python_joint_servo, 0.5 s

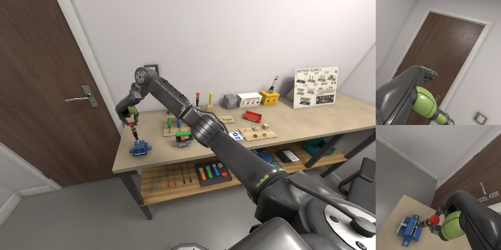R joints 77 3 -39 53 67 -86 -33, 612 15 1038, 1 1 -100, 34 94 1, 10, tips 17 28 125, 15 61 126, 7 45 69, -10 41 62, -21 41 56. L joints 42 72 10 142 49 -69 113, 413 274 1334, 78 -61 -16, -62 -68 -40, 96, tips 15 12 123, 21 -106 124, 4 -106 125, -13 -107 122, -28 -104 102. Torso joints 408. Base. Head -25 39. Camera 101 -33 1388, 70 -32 -63, -42 -91 0
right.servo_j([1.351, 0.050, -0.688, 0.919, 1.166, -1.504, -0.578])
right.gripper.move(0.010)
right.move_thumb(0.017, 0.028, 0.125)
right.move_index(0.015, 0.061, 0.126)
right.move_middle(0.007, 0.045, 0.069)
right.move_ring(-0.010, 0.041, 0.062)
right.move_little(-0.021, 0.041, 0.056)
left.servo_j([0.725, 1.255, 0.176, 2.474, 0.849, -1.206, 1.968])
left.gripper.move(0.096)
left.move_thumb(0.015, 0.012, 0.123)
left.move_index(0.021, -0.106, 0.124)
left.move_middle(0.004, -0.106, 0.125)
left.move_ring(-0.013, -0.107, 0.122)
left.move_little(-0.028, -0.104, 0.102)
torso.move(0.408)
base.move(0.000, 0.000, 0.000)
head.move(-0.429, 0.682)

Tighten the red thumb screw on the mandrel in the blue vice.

right.servo_j([1.351, 0.050, -0.689, 0.918, 1.166, -1.505, -0.577])
right.move_thumb(0.002, 0.030, 0.124)
right.move_index(0.029, 0.061, 0.125)
right.move_little(-0.022, 0.041, 0.055)
